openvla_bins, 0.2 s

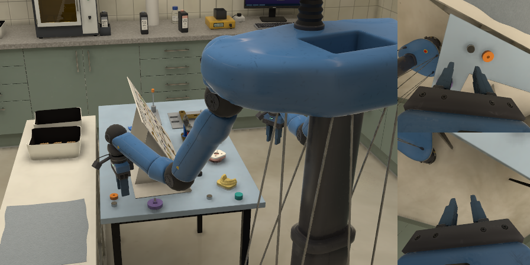R 320 31 2199, 0 91 42, -71 -30 64, 33. L -279 209 1897, 5 90 43, -39 -38 84, 46. Base. Camera 1065, 0 -91 -42

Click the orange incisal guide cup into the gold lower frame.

128 128 128 128 128 128 89 109 127 149 126 146 141 124 128 128 128
